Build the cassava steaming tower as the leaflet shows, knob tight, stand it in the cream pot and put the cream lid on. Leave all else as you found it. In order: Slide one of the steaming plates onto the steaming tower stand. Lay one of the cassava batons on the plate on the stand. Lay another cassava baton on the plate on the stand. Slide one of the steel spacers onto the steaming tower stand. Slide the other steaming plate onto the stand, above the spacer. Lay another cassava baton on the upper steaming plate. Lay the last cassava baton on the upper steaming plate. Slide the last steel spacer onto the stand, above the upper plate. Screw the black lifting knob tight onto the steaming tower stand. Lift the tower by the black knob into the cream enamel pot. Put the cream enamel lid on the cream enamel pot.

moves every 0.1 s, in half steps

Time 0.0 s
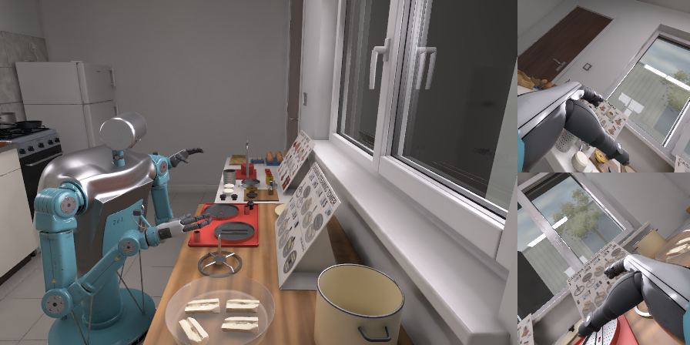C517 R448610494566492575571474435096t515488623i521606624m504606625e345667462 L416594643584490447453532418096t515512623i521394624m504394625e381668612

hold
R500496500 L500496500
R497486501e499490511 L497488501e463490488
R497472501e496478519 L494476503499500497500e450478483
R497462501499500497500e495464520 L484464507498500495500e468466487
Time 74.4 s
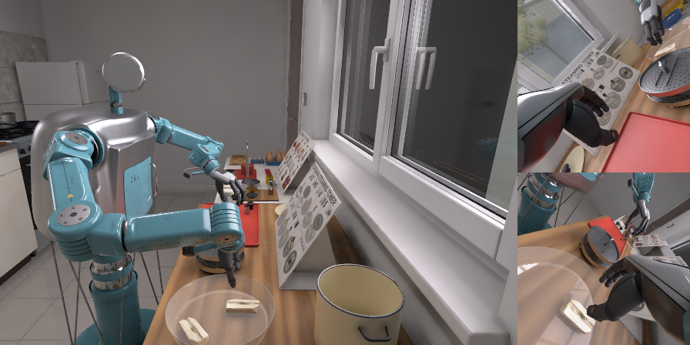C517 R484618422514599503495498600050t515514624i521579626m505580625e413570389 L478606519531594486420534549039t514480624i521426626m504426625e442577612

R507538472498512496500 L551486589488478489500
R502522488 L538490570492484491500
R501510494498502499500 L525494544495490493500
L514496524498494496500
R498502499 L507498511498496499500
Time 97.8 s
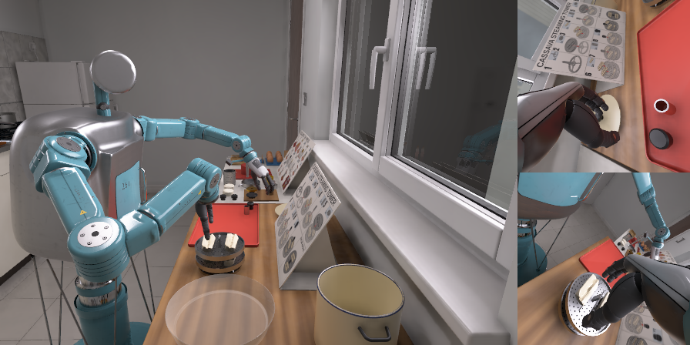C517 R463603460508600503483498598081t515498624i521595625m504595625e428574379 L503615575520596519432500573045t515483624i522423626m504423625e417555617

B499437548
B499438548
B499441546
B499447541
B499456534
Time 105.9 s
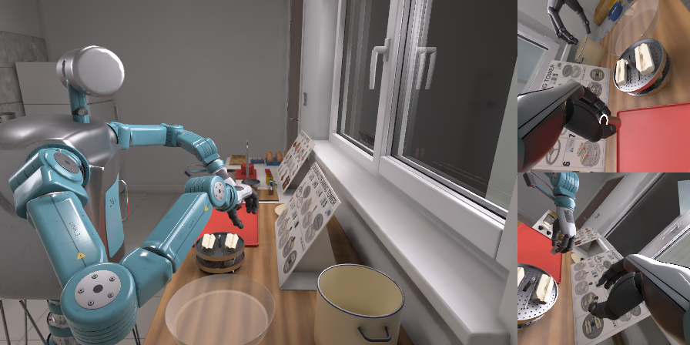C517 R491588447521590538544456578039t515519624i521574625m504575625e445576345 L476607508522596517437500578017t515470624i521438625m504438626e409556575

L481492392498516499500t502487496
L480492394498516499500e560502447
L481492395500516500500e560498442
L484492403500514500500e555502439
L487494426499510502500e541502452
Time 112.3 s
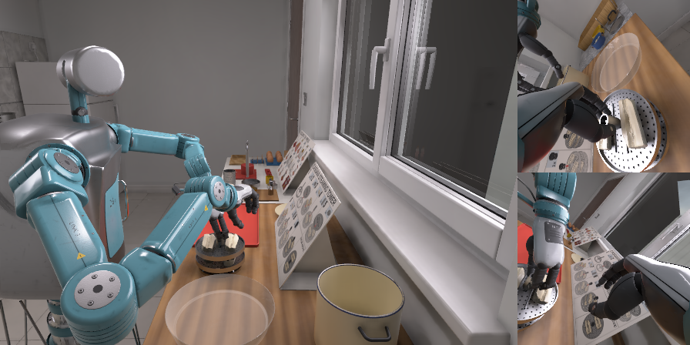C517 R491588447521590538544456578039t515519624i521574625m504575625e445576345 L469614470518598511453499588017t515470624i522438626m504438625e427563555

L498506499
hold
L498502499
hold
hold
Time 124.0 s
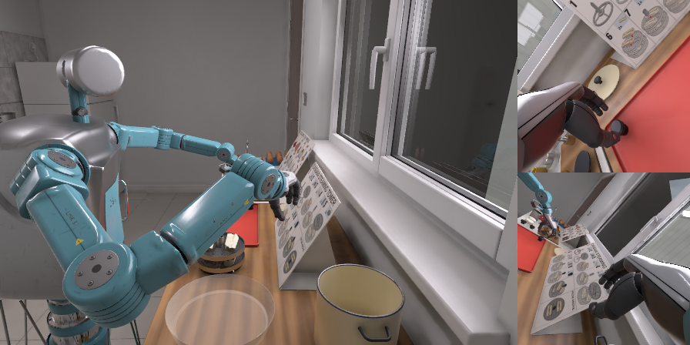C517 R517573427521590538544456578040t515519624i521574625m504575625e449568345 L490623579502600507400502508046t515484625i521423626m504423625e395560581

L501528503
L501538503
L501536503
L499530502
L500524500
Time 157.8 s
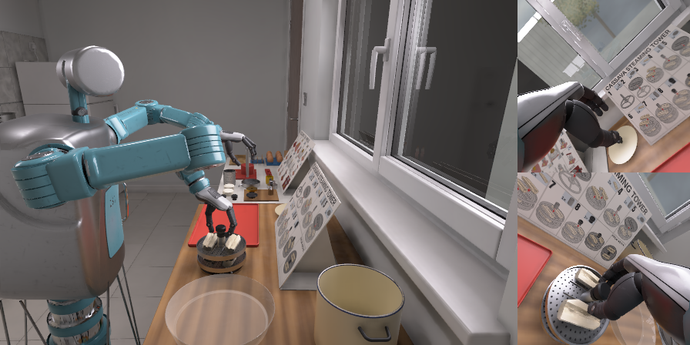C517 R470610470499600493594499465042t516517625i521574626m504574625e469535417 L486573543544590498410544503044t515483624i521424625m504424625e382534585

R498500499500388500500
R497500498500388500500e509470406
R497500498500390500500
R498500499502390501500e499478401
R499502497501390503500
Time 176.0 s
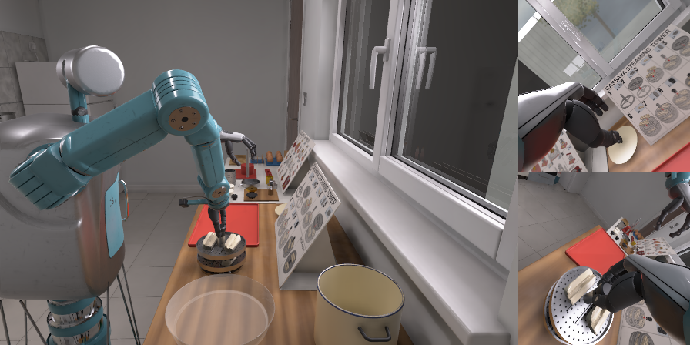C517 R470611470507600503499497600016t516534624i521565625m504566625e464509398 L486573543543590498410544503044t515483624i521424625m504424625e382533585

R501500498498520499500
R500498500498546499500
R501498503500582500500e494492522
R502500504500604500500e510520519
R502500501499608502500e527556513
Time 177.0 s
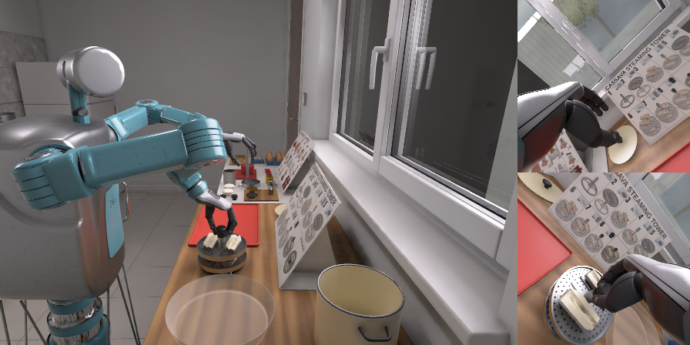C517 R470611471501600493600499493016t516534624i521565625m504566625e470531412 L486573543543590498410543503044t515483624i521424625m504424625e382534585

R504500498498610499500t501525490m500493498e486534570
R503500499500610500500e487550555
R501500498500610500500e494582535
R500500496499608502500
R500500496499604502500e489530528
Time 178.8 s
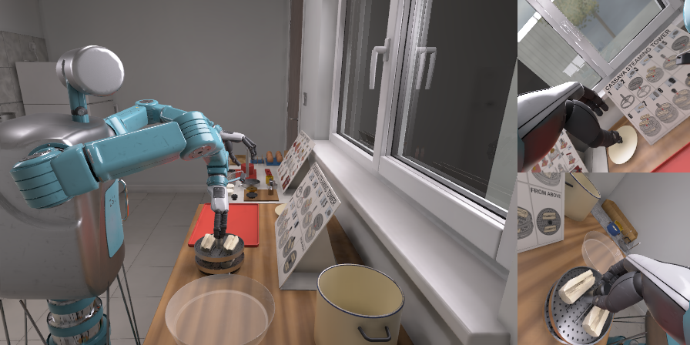C517 R470611470494600497513498401018t514533624i521565625m503567625e461531435 L486573543544590498410544503044t515483624i521424625m504424625e382533585

R500500500502466501500t500499500i500501500m500502500e514514483
R500502500500440500500t500499500i500502500m500502500e519522474
R500502500500414500500t500498500i500502500m500503500e527536460
R497500501500396500500t500489499i500508500m500508500e532538444
R499500502500390500500t500485499i500508500
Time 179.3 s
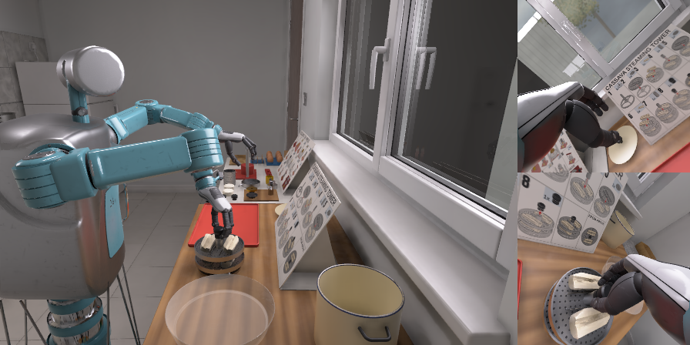C517 R471611470496600494568498426027t515528625i521570625m503571625e467538426 L486573543544590498410544503044t515483624i521424625m504424625e382533585

R498500503500388500500t500486499i500505500m501504500
R497500501500390500500t500495500m501500500
R497500498502390501500t500501500
R497500498502390501500e513472416
R497500498500388500500
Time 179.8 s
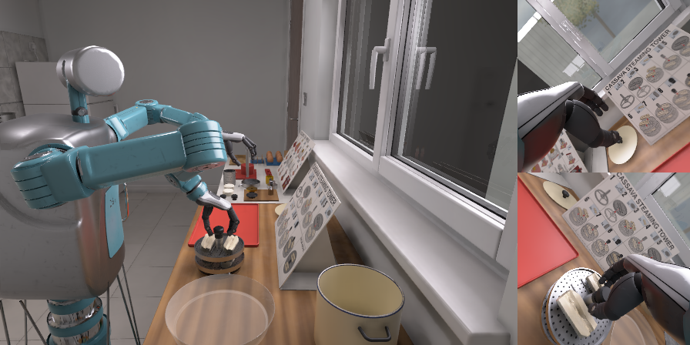C517 R470611470503600493598498519042t515518624i521575625m504575625e471532408 L486573543544590498410544503044t515483624i521424625m504424625e382533585

R498500499500388500500e504476399
R499500497502390501500
R499500497501392503500e490468421
R499500497499402502500
R503498499502414501500e481442494
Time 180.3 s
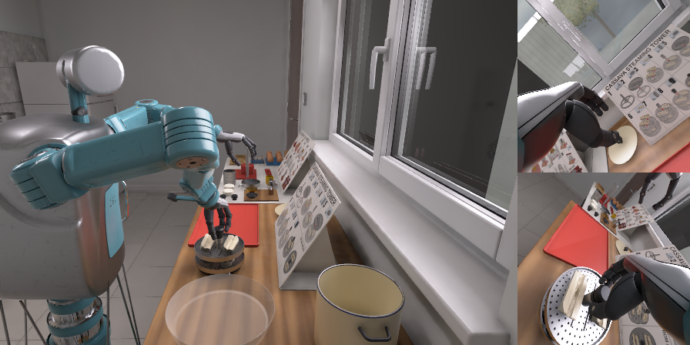C517 R469611470508600498538499593041t515519624i521575625m504575625e470524388 L486573543544590498410544503044t515483624i521424625m504424625e382533585

R503500499502428501500
R504498500502452501500
R504498500502474501500
R503500499499484502500
R500500500500486500500
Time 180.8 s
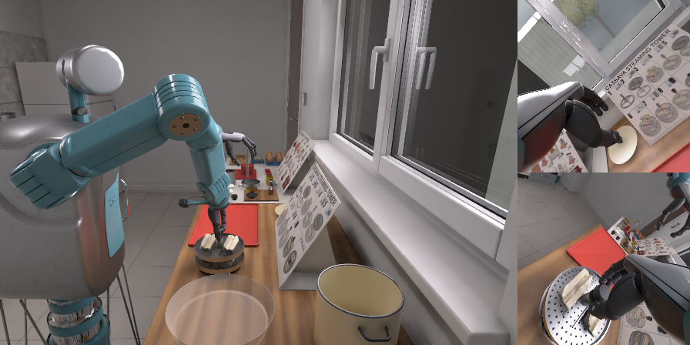C517 R470611470507600502496498600041t515519624i521575625m504575625e465511396 L486573543543590498410544503044t515483624i521424625m504424625e382533585

R501498503500486500500
R501498503502486501500e496494511
R500500500500486500500e501502498
R499502497500484500500
R502500497498484499500e502504501
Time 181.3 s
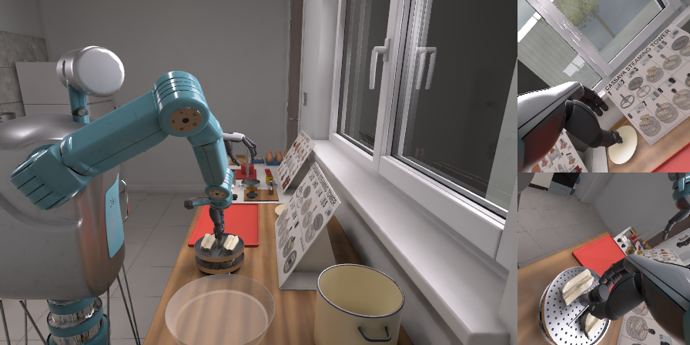C517 R470611470507600503482498598041t515519624i521575625m504575625e464510399 L486573543543590498410544503044t515483624i521424625m504424625e382533585

R501500498498486499500
R500500500500486500500
R500500500500484500500
R500500500500484500500e505510498
R500500500500482500500
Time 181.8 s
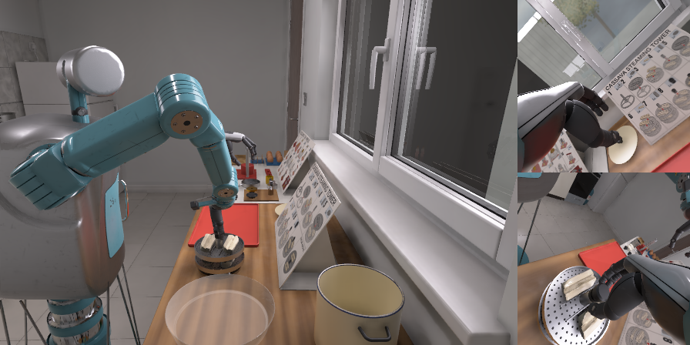C517 R470611470506600504468498595041t515519624i521575625m504575625e465511399 L486573543544590498410544503044t515483624i521424625m504424625e382533585

R500500500500454500500
R500500500500416500500e519544511
R500500500499394502500e532574513
R505502496499390502500e531594522
R506500497500392500500e523596536
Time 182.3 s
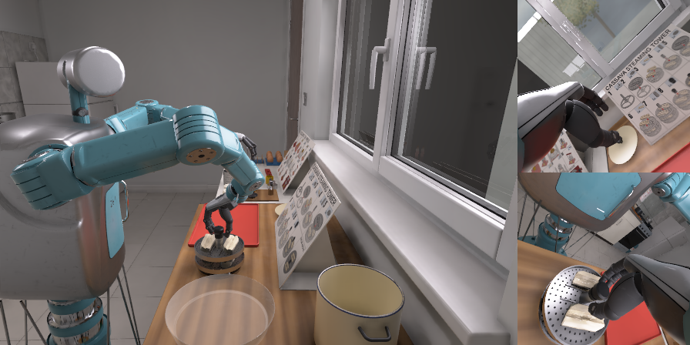C517 R470611470502600507414498551041t515519624i521575625m504575625e470525402 L486573543543590498410544503044t515483624i521424625m504424625e382533585

R503502499500398500500e513592546
R502502501498420499500
R502502501498448499500e497532542
R499498502500472500500
hold
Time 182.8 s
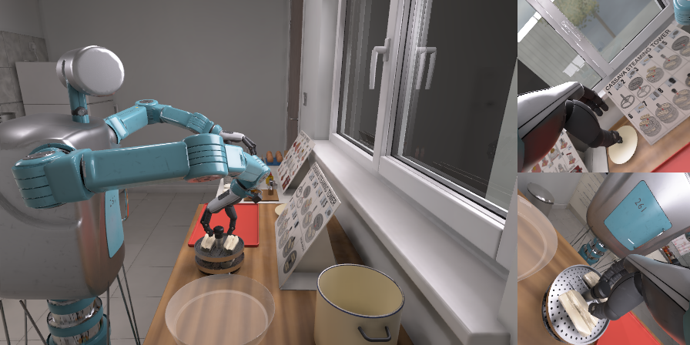C517 R470611469498600507400498491041t515519624i521575625m504575625e471539412 L486573543544590498410544503044t515483624i521424625m504424625e382533585

hold
hold
hold
Re497484510
Re492466518
Re487458523
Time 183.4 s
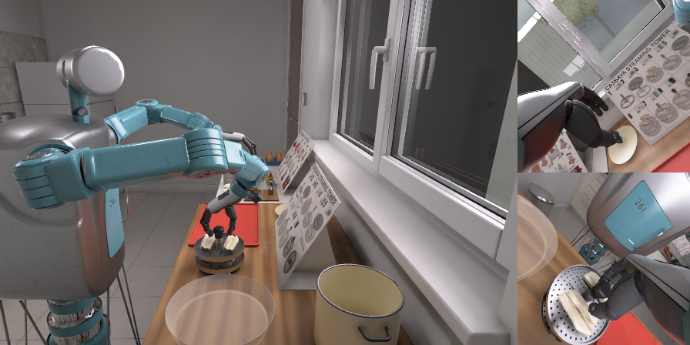C517 R470611470497600507400498490041t515519624i521575625m504575625e470536414 L486573543543590498410544503044t515483624i521424625m504424625e382533585

Re485460526
Re483462530
Re482466531
R498500499t500504500i500495500m500496500e484472523
R497500494m500495500
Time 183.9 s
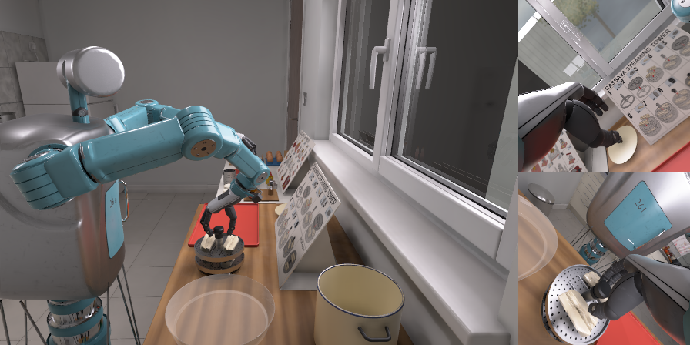C517 R470611470497600507400498490039t515519624i521574625m504574625e466527421 L486573543543590498410543503044t515483624i521424625m504424625e382533585

R498500492t500504500i500495500m500495500
R498500495t500503500i500495500m500495500
Rt500503500i500495500m500495500
Rt500503500i500495500m500495500
Rt500503500i500495500m500495500
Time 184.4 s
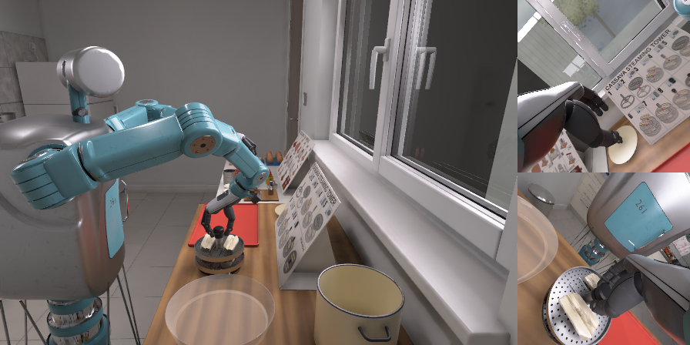C517 R470611468498600507400498490027t515524624i521566625m504567625e466526420 L486573543544590498410544503044t515483624i521424625m504424625e382533585

Rt500504500i500494500m500495500
R500500500500504500500i500500499m500495500
R500500500500512500500t500504500m499500500e507504479
R500502500500528500500t500506499i499493498m500498499e517512459
R500502500500552500500t501515496i499486497m500495498e520510436
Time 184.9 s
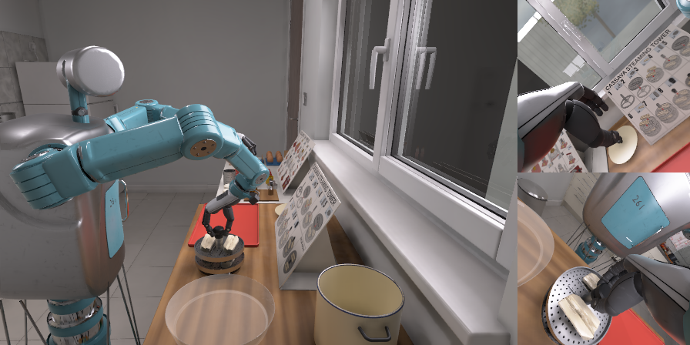C517 R469611468498600507400498497021t515527624i521565625m504563626e468527416 L486573543544590498410544503044t515483624i521424625m504424625e382533585

R498500499500570500500t502519494i499483496m500492497e520506417
R500500500500582500500t503522492i499483494e513498408
R500500500500588500500t503524491i499482493m501492496
R499500502501592498500
R501500503501592498500t503523492m501493497
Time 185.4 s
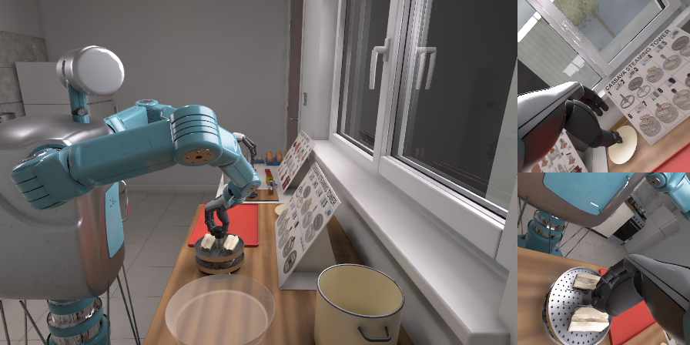C517 R469611469503600506426498567017t515529624i522561625m504561625e470523397 L486573543544590498410544503044t515483624i521424625m504424625e382533585

R502500501500590500500i498484494
R502500501500580500500
R502500501499554497500
R502500501499532497500
R502500501498522499500
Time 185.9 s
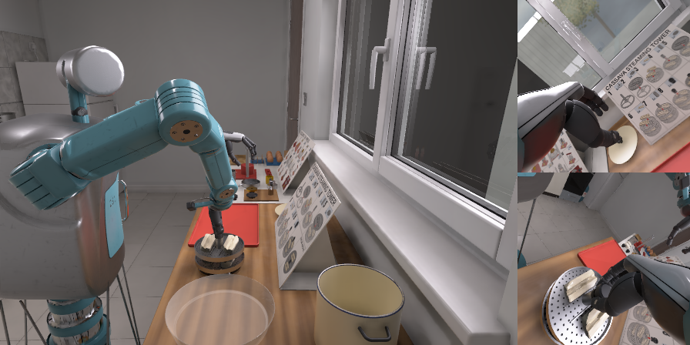C517 R469611469506600504475498597017t515529624i521561625m504561625e466513394 L486573543544590498410544503044t515483624i521424625m504424625e382533585

R502500501498520499500
R502500501498520499500
R502500501498520499500
R501498503500520500500
R502498501500522500500e495492504
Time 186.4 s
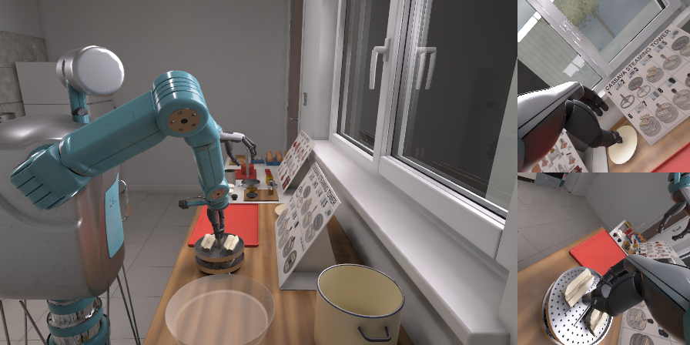C517 R469611469507600503495498600017t516529624i521561625m504560625e464510397 L486573543544590498410544503044t515483624i521424625m504424625e382533585

R502498501498544499500e498498503
R500500500497570501500
R499500502497586501500e506512513
R499500502500590500500e517534510
R499500502500590500500e526556510
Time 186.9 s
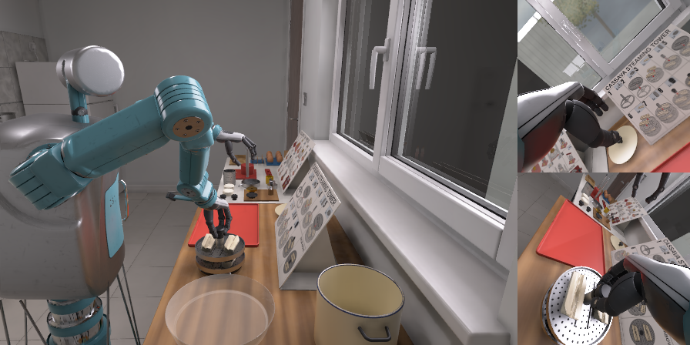C517 R470611469507600498554497584017t515529624i521561625m504560625e466513398 L486573543543590498410544503044t515483624i521424625m504424625e382533585

R500500500499590502500e523556529
R500500500499590502500e520568541
R499500502497590501500e520588546
R501500503499590502500
R502500501499590502500
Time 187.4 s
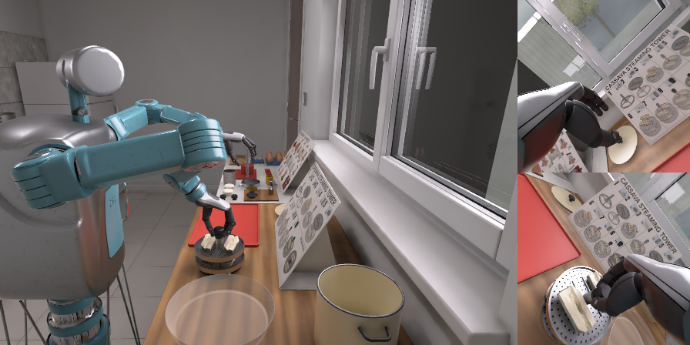C517 R470611469503600493598498518017t515529624i521561625m504560625e471532408 L486573543543590498410543503044t515483624i521424625m504424625e382533585

R502500501500590500500
R502500501500590500500e487520559
R502500501500590500500
R500498500500590500500t502522492i499485494m500494497
R500498500501590503500t503519494i499487496m500495498
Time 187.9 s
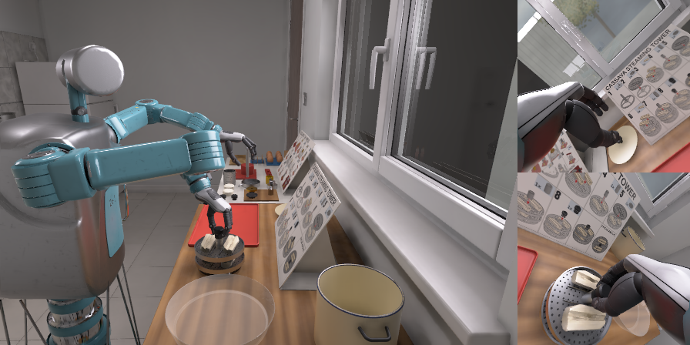C517 R470611469498600493580497440017t514529624i521561625m504561625e468539422 L486573543543590498410544503044t515483624i521424625m504424625e382533585

R501500498501588503500t503518495i499488496e491526527
R501498498500568500500
R500498500500542500500t505521493i499486495
R500498500502526501500t507524492i499485494m500493497
R500498500502522501500t507525491i499484494m500492497
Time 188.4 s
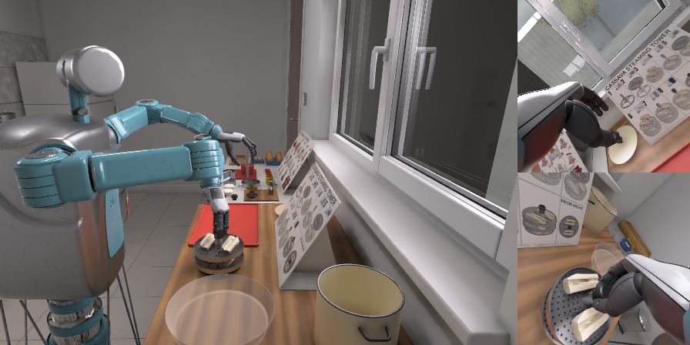C517 R470611469494600495538498408018t512528624i521561625m504561625e467544427 L486573543543590498410544503044t515483624i521424625m504424625e382533585

R500500500502522501500
R491502504500518504500t507525491e483444525
R497500501501522503500e462386547
R503498499503528499500e469418535
R508498498504528498500e485468514
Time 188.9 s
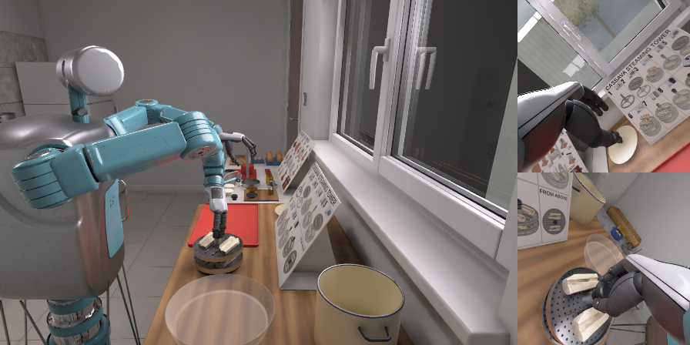C517 R469611469494600496519497402017t513529624i521561625m503561625e461531434 L486573544544590498410544503044t515483624i521424625m504424625e382533585

hold
Rt508525491
R498498499502502501500
hold
Rt504518494i499489496m501495498 L499500497500502500500t500497500i500503500m500503500
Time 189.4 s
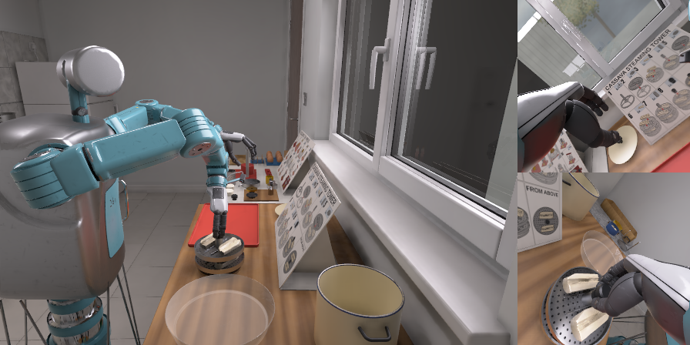C517 R470611469494600497512498401017t515528624i521561625m503561625e461530435 L486573543543590498410544503044t515483624i521424625m504424625e382533585

R500498500502498501500t501505499i500497499m500499500 L496508491498508499500t500491500i500509500m500509500
R500498500502496501500t499500500i500501500m500501500 L494516483499516497500t500488500i500512500m500512500
R500498500502490501500t500499500i500501500m500502500e508506491 L491524472498526496500t500497500i500502500m500501500
R499500502500478500500t500499500i500501500m500502500e512514484 L489530464496532495500t500491498i499505499m500502499
R499500502500458500500t500498500i500502500m500503500e516520479 L489534459496534495500t500498500i500503500m500503500
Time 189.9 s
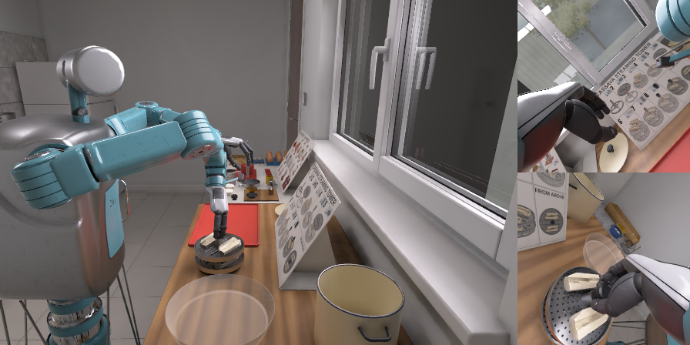C517 R470611469493600497521498402022t514526624i521563625m503563625e462531433 L484578537545589489413546518026t515473624i521432625m504431625e381536586

R499500502500440500500t500494500i500507500m500508500e519524474 L487536458496536495500t500498500i500503500m500502500
R500500500500424500500t500491500i499513500m500511500e525530459 L487538458496536495500t501493498i500506498m500504499
R499500502500416500500t501494500i500510500e527538453 L489536459497536494500t500501500i500501500m500501500
R497500501502412501500i500505500e523520451 L490536457496536495500t500495499i500504499m500502499
R499502502503412499500m501502500 L490534457496536495500t499503502i500498502m500501501
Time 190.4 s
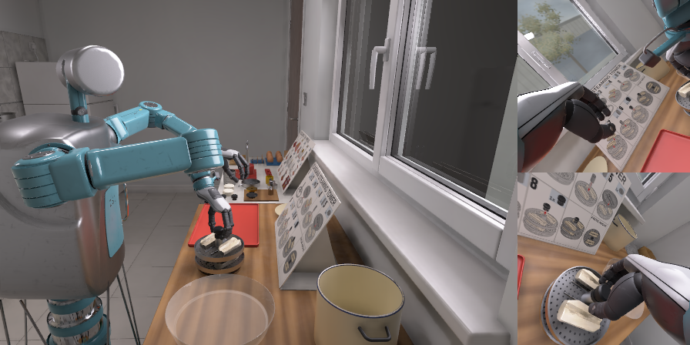C517 R470611469496600493578499437041t515519624i521575625m503574625e468538423 L481587526542586472426551543017t516468623i521438625m504436625e385535585

R499502502501412498500 L490534460496536495500t500498500i500501500m500501500
R498500499500412500500e514484448 L490534460496536495500t501491497i500505498m500504499
R498500499500412500500 L489534459496536495500t500502500i500499500m500500501
R498500499500412500500 L490536457496536495500m500499501
R498498499500412500500e508476426 L490536457496536495500t499507502
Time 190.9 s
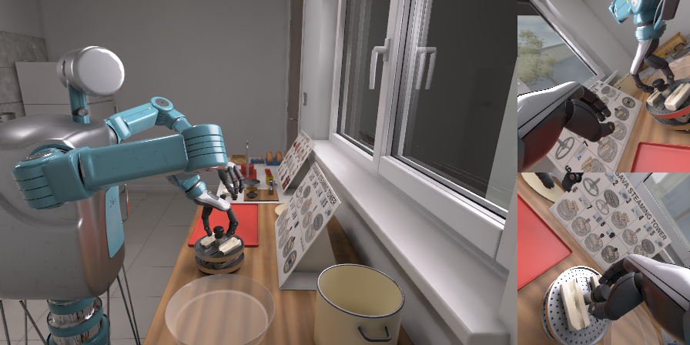C517 R470611469503600493599498514042t515518624i521575625m504575625e471533409 L478596514534583456446556563015t516467623i521438625m504437625e397532580

R498500499500414500500 L489536459496536495500
R499500497500422500500 L490536457496536495500
R499500497501434503500e498486435 L491536458496536495500
R500500500501454503500 L491534458497536494500
R500500500500474500500 L490534457497536494500
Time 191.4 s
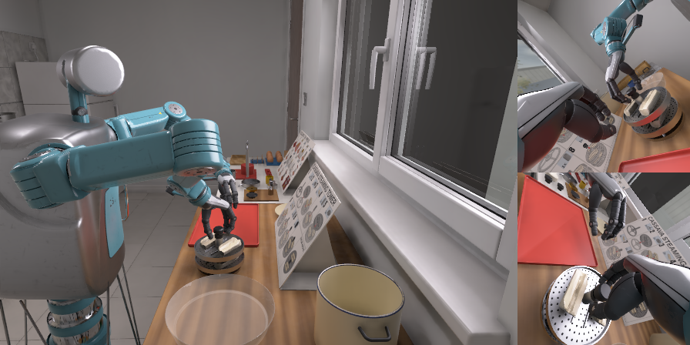C517 R469611469506600496573499569042t515518624i521575625m504575625e471529392 L475604504523580444469560574019t515470624i521437625m504436626e412537573

R502500501500488500500 L490536457496536495500
L491536458496534495500
R501500498502498501500 L491534458496534495500
L492530461498532496500e547526451
L493522471499524497500
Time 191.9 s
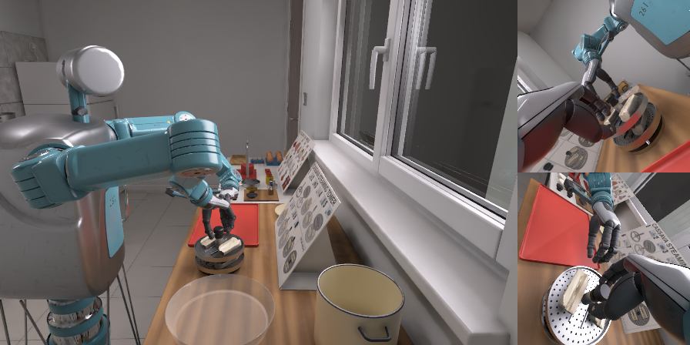C517 R469611469506600497566498575042t515518624i521575625m504575625e471529390 L472614491505577436499564577019t515470624i521437625m504436626e425545561

L496514482499514497500
L499508490499508497500
L500504496
hold
L500500500
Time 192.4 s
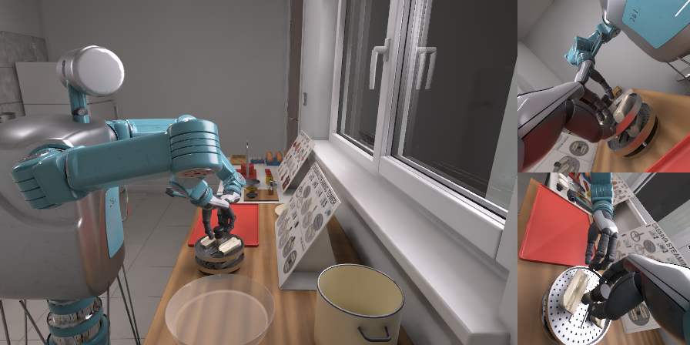C517 R469611469506600497566498575042t515518624i521575625m504575625e471529390 L471616488502576436506564576019t515470624i521437625m504436626e428548557

L500500500
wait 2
L500512500500502500500
L503524499500504500500
L501528498
L501522498500502500500
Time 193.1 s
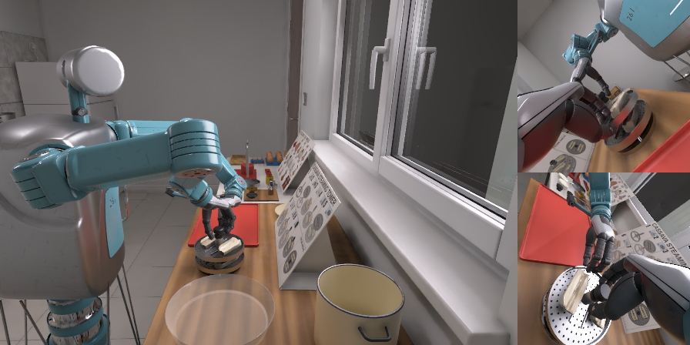C517 R469611469506600497566498575042t515518624i521575625m504575625e471529390 L471620488501576436508564576019t515470624i521437625m504436626e429551556

L500512500
hold
L500502500
hold
Rt500503500i500497500m500497500 Lt500497500i500503500m500504500
Rt500505500i500495500m500495500 Lt500495500i500505500m500506500
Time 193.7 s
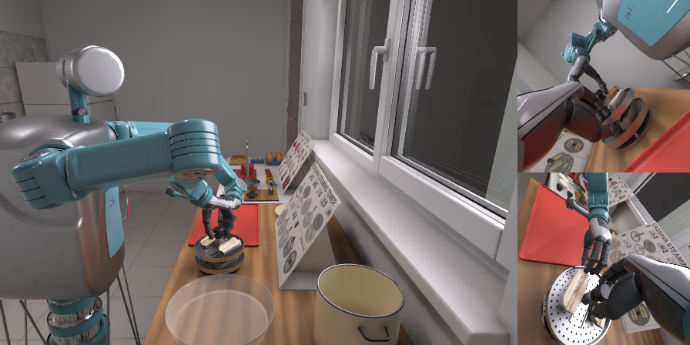C517 R469611469506600497566498575039t515520624i521574626m504574625e471529390 L471622488500576436508564576016t515469624i521438625m504438626e429552555

Ri500495500 Lt500495500i500505500m500506500
Rt500504500i500495500m500495500 Lt500496500i500505500m500506500
Rt500504500i500495500m500495500 Lt500496500i500505500m500506500
Ri500495500m500495500 Lt499500500i500506500m500506500
Rt500504500i500494500m500495500 Lt500501500i500506500m500501499
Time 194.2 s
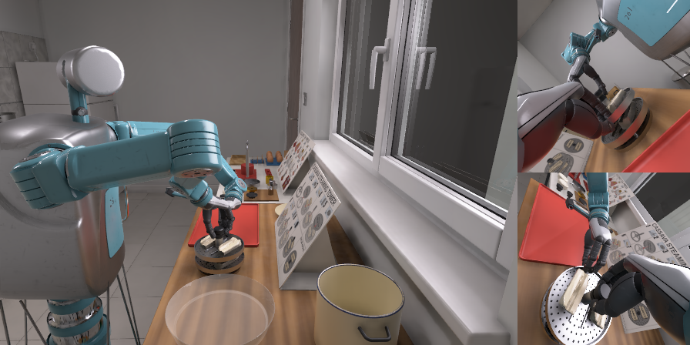C517 R469611469506600497566498575026t515525624i521566626m504566625e471529390 L471622488500576436508564576005t515465625i521445626m504445627e429552555

Rt500504500i500494500m500495500 Lt501492498i500504498m501504498
Rt500504500i500499500m500495500 Lt502478492i499511494m501507496
Rt500499500m500495500 Lt504468485i498518490m501512494
Rm500495500 Lt504467484i498520490m500513493
Rt500508498i499493498m500498499 Li498520490
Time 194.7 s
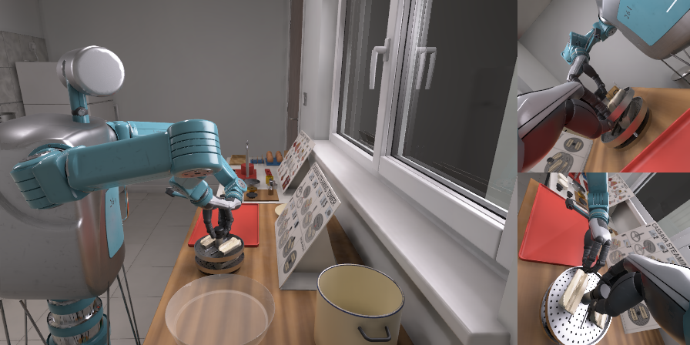C517 R469611469506600497566498575022t515525625i521564626m504560626e471529390 L471622488500577436508564576000t516461623i522447625m504446626e429552555

Rt502521494i499485495m500495497 Lt504470485m501514493
Rt502527491i499482494m500493496
Lm504514492
R500500500500506500500
R500500500500514500500i499483494
R500500500497524501500t503526491m500493497
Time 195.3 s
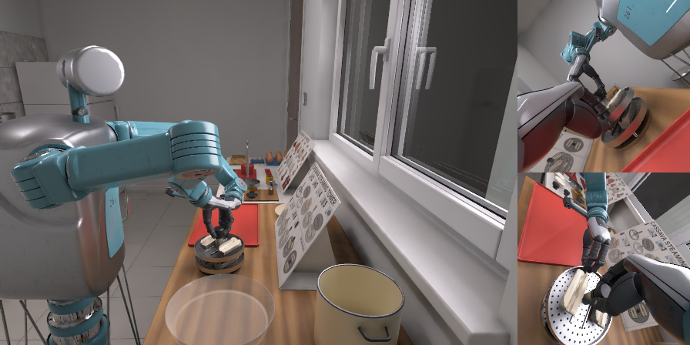C517 R469611469507600497569498572017t514529624i521562625m504560625e471530391 L471622488500577436508564577000t515461623i520447625m505446626e429552555

R500500500497534501500i499482493m500492496e501498535
R500500500499544502500t505530489i498480493m501491496
R502500501500550500500t507533486i498479491m501490495
R502500501498550499500t509534486
R502500501497550501500e498504547
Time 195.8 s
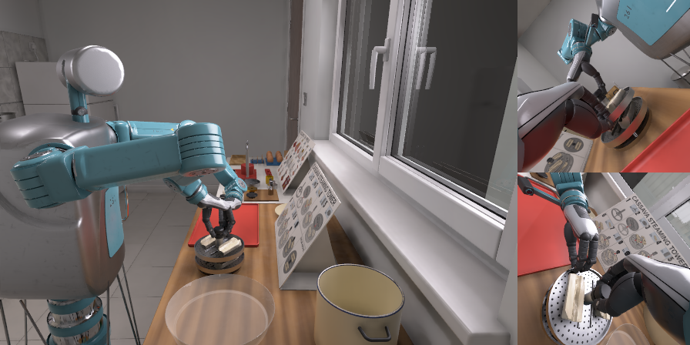C517 R469611469505600495591497541016t511529624i522560625m504560625e472532401 L471622488500577436508564577000t515461623i520447625m505446626e430552555

R500500500499552502500m501489495
R500500500499552502500
R500500500499550502500
R502500501499550502500t512534486m500489495e493512540
R503500499499550502500
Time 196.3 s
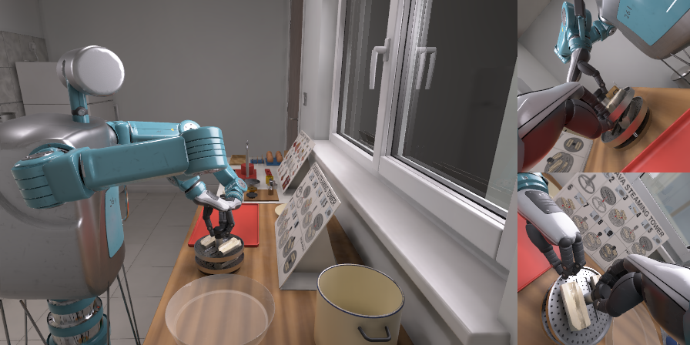C517 R470611469502600494600498501016t509529624i523559625m505560625e471535412 L471622488500577436508564577000t515461623i520447625m505446626e430552555

R503500499499550502500t514534485i497481492
R501500498499552502500
R500500500499552502500
R501500498499552502500t515535485e493514528
R503500499499552502500
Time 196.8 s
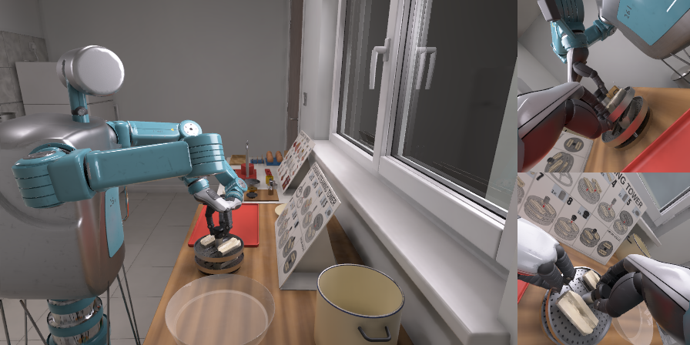C517 R470611469499600493588498453016t509528624i522560625m504560625e469539420 L472622488500577436508564577000t514461623i520447625m505446626e430552555

R503500499499548502500e492504523
R503500499502542501500t517535485
R501502498502532501500
R503502499501522503500t520535485
Re502514501
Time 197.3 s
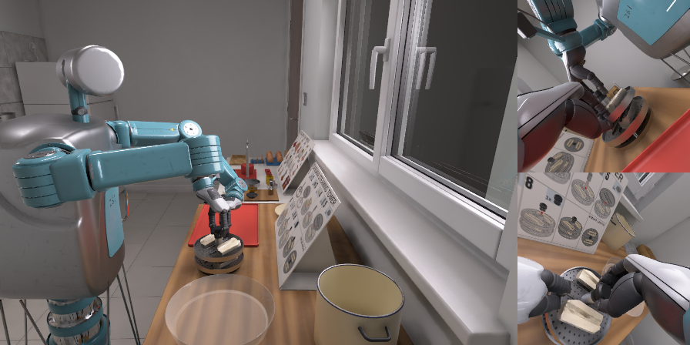C517 R470611469497600494570498429016t507529623i522559625m504560625e468541424 L472622488501577436508564577000t514461623i520447625m505446626e430552555

Rt521536484 Lt506471486m500515491
hold
hold
Rt522536484 Lm503514492
Rt514528490i498485494m500492496
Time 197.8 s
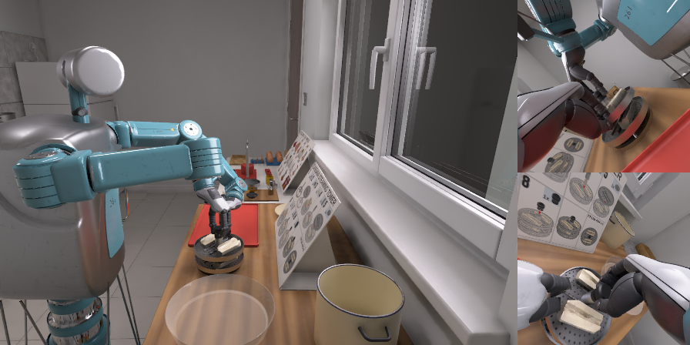C517 R470611469497600494569498428016t508529623i522559625m504560624e468542424 L472622488500577436508564577000t513461623i520448625m501446626e430552555

Rt507510498i499495498m500497499
R503502499499500502500t500499500i500501500m500501500
R503500499499492502500t501499500m500502500
R502500501502482501500t502499500i500502500m500503500e500482496
R500500500502472501500t502499500i500503500m500503500e498466495
